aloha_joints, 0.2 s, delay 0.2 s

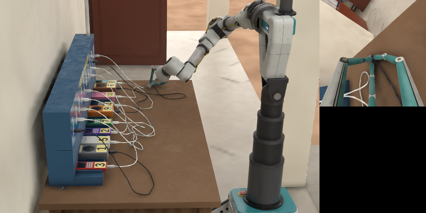R joints 38 64 -78 110 8 -94 -54, 514 -531 15, 34 -72 -60, -26 54 -80, 9, tips 0 -8 196, 12 3 197, -12 4 197. Torso joints 381. Base. Camera 683 2126 1052, -7 -91 -40, -100 8 0
[0.670, 1.121, -1.368, 1.923, 0.146, -1.641, -0.950, 0.05, 0.000, -0.008, 0.196, 0.012, 0.003, 0.197, -0.012, 0.004, 0.197, 0.381, 0.000, 0.000, 0.000]

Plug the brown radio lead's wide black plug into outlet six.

[0.666, 1.116, -1.370, 1.915, 0.142, -1.637, -0.946, 0.00, 0.000, -0.004, 0.195, -0.001, 0.000, 0.193, 0.001, 0.000, 0.193, 0.381, 0.000, 0.000, 0.000]
